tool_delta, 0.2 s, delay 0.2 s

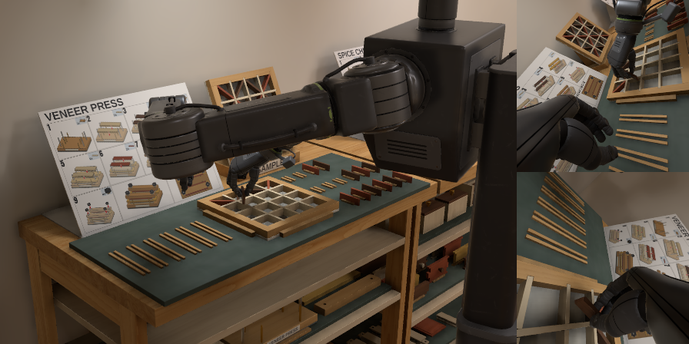R -36 634 1564, -8 97 25, -99 -5 -9, 2, tips 12 31 105, 18 46 104, 4 46 104, -8 33 56, -18 33 51. L -151 541 1381, 0 100 0, -2 0 -100, 13, tips 13 -27 105, 20 -52 106, 5 -52 105, -8 -34 56, -18 -33 50. Base. Camera 705, 0 35 94, 100 0 0

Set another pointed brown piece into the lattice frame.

R513515504502498507498t500509498i500497499m501497499r500500500l500500500 L500500500500500500501t500500500i500500500m500500500r500500500l500500500 B500500500
